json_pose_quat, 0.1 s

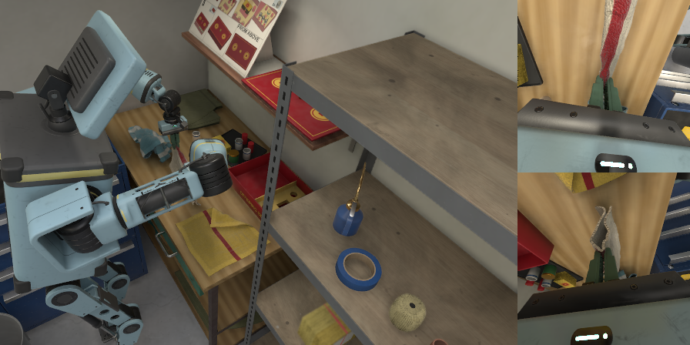R 437 76 138, -1 35 -94, -100 -5 -1, 4. L 432 301 136, 0 -15 -99, -100 -4 1, 4. Base. Camera 73 -925 1182, 40 61 -68, 88 -47 9
{"right": {"position": [0.437, 0.076, 0.138], "rotation": [0.124, -0.712, 0.680, 0.126], "gripper": 0.004}, "left": {"position": [0.432, 0.301, 0.136], "rotation": [0.055, 0.719, -0.691, 0.052], "gripper": 0.004}, "base": [0.000, 0.000, 0.000]}

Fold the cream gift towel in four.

{"right": {"position": [0.466, 0.077, 0.115], "rotation": [0.126, -0.712, 0.679, 0.125], "gripper": 0.000}, "left": {"position": [0.461, 0.303, 0.114], "rotation": [0.053, 0.720, -0.690, 0.053], "gripper": 0.000}}
